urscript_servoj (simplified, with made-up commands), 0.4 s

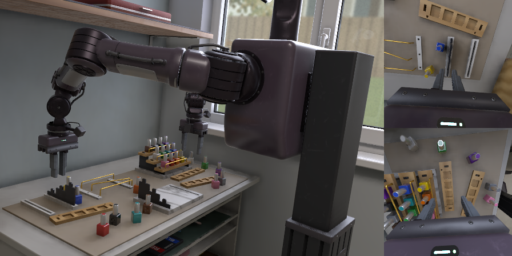R joints 105 39 -123 87 -68 13 39, 540 -247 117, 0 0 -100, -99 -14 0, 64. L joints 98 35 -121 64 -69 18 128, 596 308 100, 0 -1 -100, -14 99 -1, 18. Torso joints 746. Base. Camera -401 857 470, 64 -75 -18, -74 -66 9
right: servoj([1.8404, 0.6729, -2.1406, 1.5108, -1.1787, 0.2266, 0.6874])
right: rq_move(107)
left: servoj([1.7164, 0.6083, -2.1074, 1.1116, -1.2043, 0.3110, 2.2399])
left: rq_move(213)
set_torso([0.746])
set_base([0.000, 0.000, 0.0000])

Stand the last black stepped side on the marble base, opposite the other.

left: servoj([1.6155, 0.5834, -2.1044, 1.0569, -1.1290, 0.2712, 2.2383])
